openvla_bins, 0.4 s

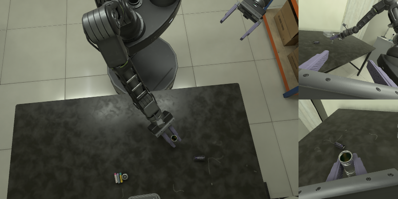R 119 191 957, 56 72 41, -71 67 -21, 27. L 382 -323 959, -70 71 -1, -70 -70 14, 110. Camera 1064, 0 -31 -95

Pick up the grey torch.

150 83 147 128 128 129 0 128 128 128 128 128 128 255
